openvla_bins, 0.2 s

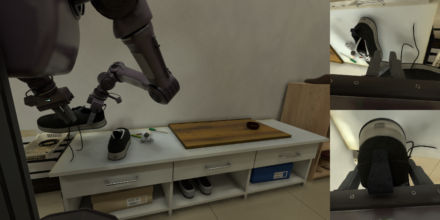R -369 36 786, -49 81 33, 24 49 -84, 81. L -365 35 603, 23 77 60, -97 25 6, 16. Base. Camera 808, 2 -97 -25

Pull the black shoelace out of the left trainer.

128 128 128 128 128 128 166 112 113 149 119 126 123 31 128 128 128
